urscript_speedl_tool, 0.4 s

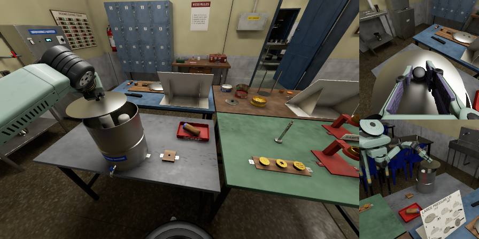R -353 216 461, -42 58 70, 86 0 51, 31. Base. Camera 608, 0 61 79, 100 0 0

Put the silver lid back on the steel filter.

speedl(in_tool([-0.093, 0.070, -0.018, 0.06, 0.01, -0.04]), a=5)
rq_move(208)
set_base([0.000, 0.000, 0.000])
